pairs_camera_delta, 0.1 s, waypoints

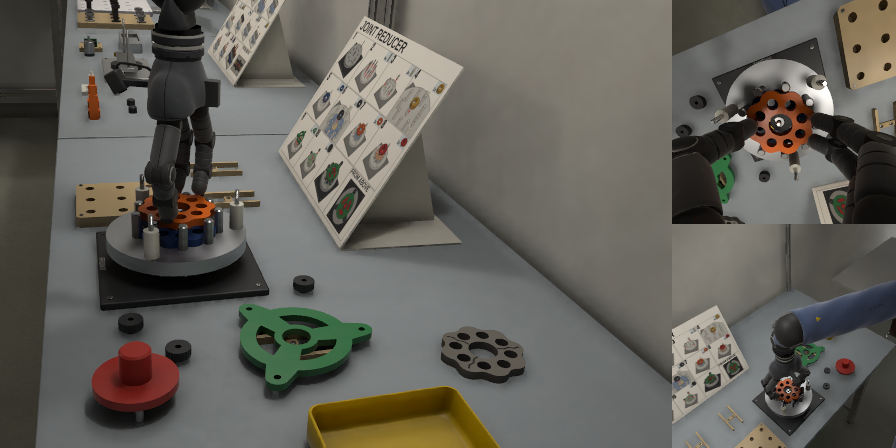R -200 -36 906, -9 91 40, 8 -40 91, 66, tips 0 -46 171, 15 43 171, -15 43 171. Base. Camera 450, 8 -91 -41

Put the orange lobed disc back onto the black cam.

position x=-1 y=+9 z=+5 rotation rx=+0.1 ry=+0.0 rz=+0.0 grip=-14 thumb thumb_x=+0 thumb_y=+17 thumb_z=-5 index index_x=+0 index_y=-11 index_z=-3 middle middle_x=+0 middle_y=-12 middle_z=-3 | base forward=+0 left=+0 turn_left=+0.0
